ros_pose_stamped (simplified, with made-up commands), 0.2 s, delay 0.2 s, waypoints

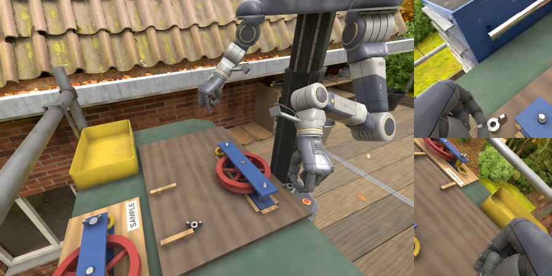R 396 -183 952, 13 -2 -99, 96 -24 13, 0, tips 21 45 80, 17 48 124, 6 44 75, -10 40 67, -23 39 60. L 517 212 879, 19 -15 -97, -64 -77 -1, 0, tips 17 -37 106, 19 -52 108, 7 -45 62, -10 -43 56, -22 -42 51. Base. Camera 929 291 1266, -62 -58 -52, -66 75 -5
right_pose: {position: {x: 0.3964, y: -0.1832, z: 0.9524}, orientation: {x: 0.785, y: 0.616, z: 0.043, w: 0.048}}
right_gripper: {position: 0.0000}
right_thumb: {thumb_x: 0.0211, thumb_y: 0.0445, thumb_z: 0.0804}
right_index: {index_x: 0.0172, index_y: 0.0478, index_z: 0.1242}
right_middle: {middle_x: 0.0060, middle_y: 0.0437, middle_z: 0.0747}
right_ring: {ring_x: -0.0101, ring_y: 0.0403, ring_z: 0.0666}
right_little: {little_x: -0.0225, little_y: 0.0389, little_z: 0.0602}
left_pose: {position: {x: 0.5170, y: 0.2124, z: 0.8786}, orientation: {x: 0.933, y: -0.338, z: 0.118, w: 0.039}}
left_gripper: {position: 0.0000}
left_thumb: {thumb_x: 0.0174, thumb_y: -0.0368, thumb_z: 0.1058}
left_index: {index_x: 0.0190, index_y: -0.0522, index_z: 0.1079}
left_middle: {middle_x: 0.0065, middle_y: -0.0451, middle_z: 0.0625}
left_ring: {ring_x: -0.0103, ring_y: -0.0429, ring_z: 0.0557}
left_little: {little_x: -0.0221, little_y: -0.0423, little_z: 0.0507}
base: {forward: 0.0000, left: 0.0000, turn_left: 0.000}

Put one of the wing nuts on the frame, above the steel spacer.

right_pose: {position: {x: 0.3960, y: -0.1840, z: 0.9531}, orientation: {x: 0.785, y: 0.616, z: 0.042, w: 0.045}}
right_thumb: {thumb_x: 0.0219, thumb_y: 0.0446, thumb_z: 0.0807}
right_index: {index_x: 0.0171, index_y: 0.0471, index_z: 0.1243}
right_middle: {middle_x: 0.0059, middle_y: 0.0431, middle_z: 0.0753}
right_ring: {ring_x: -0.0101, ring_y: 0.0403, ring_z: 0.0665}
right_little: {little_x: -0.0225, little_y: 0.0389, little_z: 0.0601}
left_pose: {position: {x: 0.5275, y: 0.2018, z: 0.8867}, orientation: {x: 0.874, y: -0.468, z: 0.117, w: 0.051}}
left_thumb: {thumb_x: 0.0184, thumb_y: -0.0439, thumb_z: 0.1022}
left_index: {index_x: 0.0201, index_y: -0.0457, index_z: 0.1042}
left_middle: {middle_x: 0.0065, middle_y: -0.0444, middle_z: 0.0632}
left_ring: {ring_x: -0.0101, ring_y: -0.0424, ring_z: 0.0558}
left_little: {little_x: -0.0217, little_y: -0.0423, little_z: 0.0506}
base: {forward: -0.0004, left: 0.0004, turn_left: 0.000}
